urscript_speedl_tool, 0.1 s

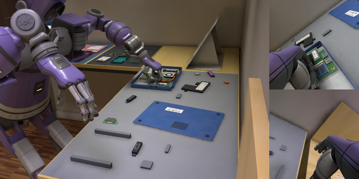R -161 294 588, 0 100 0, 82 0 -58, 96, tips 15 -12 123, 21 106 124, 4 106 125, -13 107 122. L 71 505 1251, 2 100 -1, -94 2 33, 0, tips 18 -40 102, 20 -53 103, 7 -43 67, -10 -41 59. Base. Camera 514, -2 39 92, 100 5 0

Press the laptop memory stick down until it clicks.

speedl(in_tool([0.000, 0.000, 0.000, 0.00, 0.00, 0.00]), a=5) # right
rq_move(0) # right
set_thumb([0.000, 0.000, 0.000]) # right
set_index([0.000, 0.000, 0.000]) # right
set_middle([0.000, 0.000, 0.000]) # right
set_ring([0.000, 0.000, 0.000]) # right
speedl(in_tool([-0.001, -0.017, -0.068, 0.10, 0.01, 0.00]), a=5) # left
rq_move(254) # left
set_thumb([0.000, 0.000, 0.000]) # left
set_index([0.000, -0.011, 0.002]) # left
set_middle([0.000, -0.011, 0.003]) # left
set_ring([0.000, 0.000, 0.000]) # left
set_base([0.000, 0.000, 0.00])
